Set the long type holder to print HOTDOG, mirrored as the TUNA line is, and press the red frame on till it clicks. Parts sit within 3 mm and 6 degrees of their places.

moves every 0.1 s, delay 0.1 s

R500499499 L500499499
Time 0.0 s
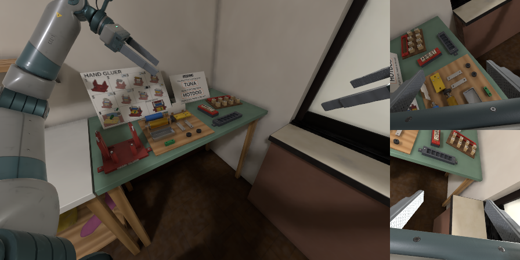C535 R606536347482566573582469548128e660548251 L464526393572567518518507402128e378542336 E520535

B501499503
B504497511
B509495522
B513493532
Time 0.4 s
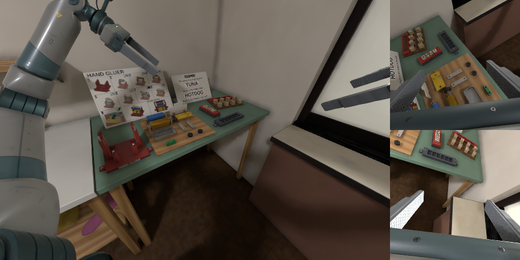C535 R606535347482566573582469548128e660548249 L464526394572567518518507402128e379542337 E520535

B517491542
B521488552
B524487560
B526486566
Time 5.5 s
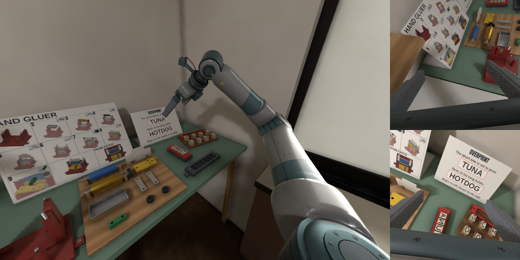C525 R479545406447569550558485580128e579553372 L344530284523567571593507463128e347545181 E462525

R558517536492535503500
R560517531492535503500
R559517526491534503500
R552516520493530503500
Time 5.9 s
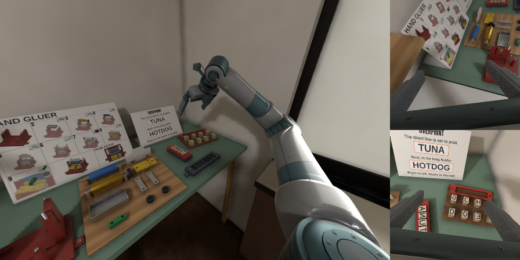C525 R499551419469573561586495550128e586554369 L344530284523567571593507463128e347545181 E462525

R542513513494524502500e509500496
R526508507497515501500e506497497
Re502498499
hold
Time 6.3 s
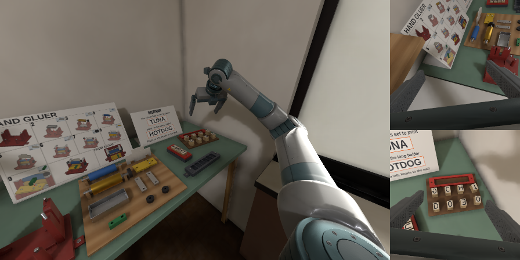C525 R512556424483576562597501525128e590555367 L344530284523567571593507463128e347545181 E462525

R501499499
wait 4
R501498498
hold
hold
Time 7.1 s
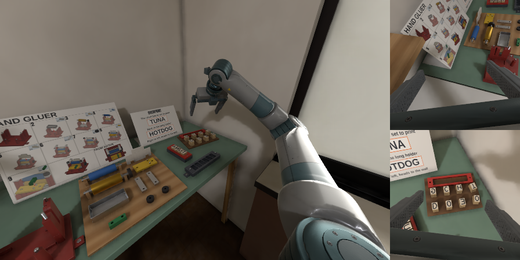C525 R513556424484576563597500525128e590555367 L344530284523567571593507463128e347545181 E462525

hold
R504504509499507500460
R507510519498515499460
R510520533497525499460e478497509
R512527541497532500460e471495511
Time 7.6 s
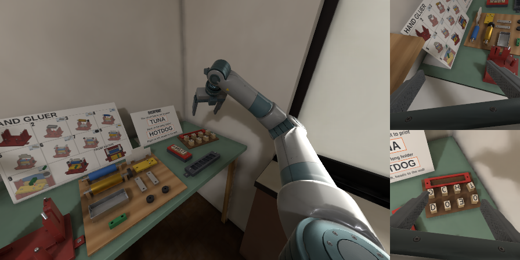C525 R514557427489577563598500518092e588555368 L344529284523567571593507463128e347545181 E462525

R516535546497537500460e468492511
R516540546497538500484e463497512
R516544544498536500500e461499512
R515547542498535501500e460501511
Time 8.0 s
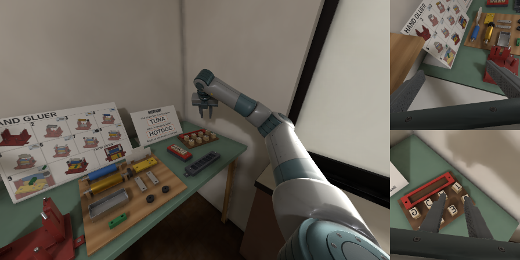C525 R518568442514580558597500477038e578552372 L344529284523567571593507463128e347545181 E462525

R514550539499533501500
R512550536499531502500
R510545530499526501500
R508536523499520501500
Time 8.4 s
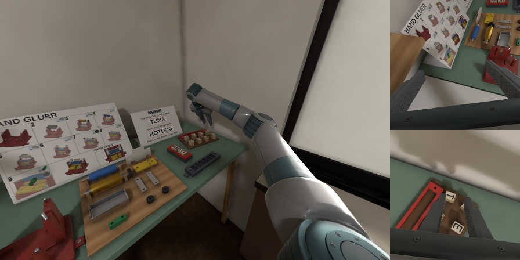C525 R523586456534582545580499440038e564555375 L344530284523567571593507463128e347545180 E462525

R505522513500512501500
hold
hold
hold
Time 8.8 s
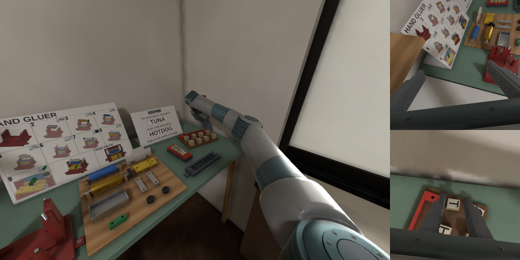C525 R525596462541583537568499426038e555557376 L344530284523567571593507463128e347545180 E462525

hold
hold
hold
R500507500
R500513500
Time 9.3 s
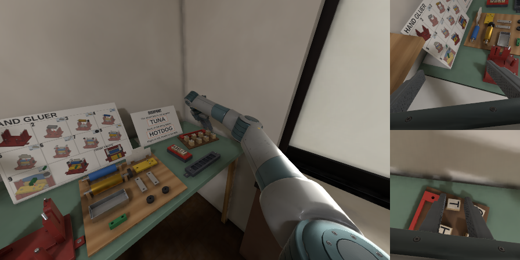C525 R525596462541583537568500426038e555557377 L344530284523567571593507463128e347545180 E462525

R500516500
R501513500
R501507499
R501502499501500500462
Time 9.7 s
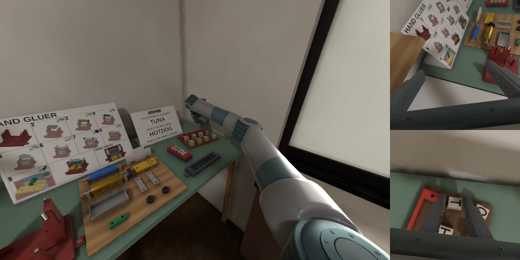C525 R525601463541583537568500426038e555560376 L344530284523567571593507463128e347545180 E462525

hold
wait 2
R500498499
R500492499
R500485499
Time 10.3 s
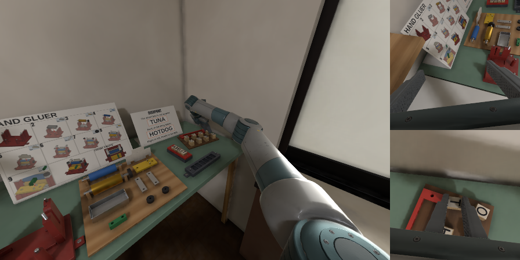C525 R525601463541583538568500426027e556560376 L344530284523567571593507463128e347545180 E462525

R501477499
R501473498500499500500
R499478495500493500500
R498486490500485500500
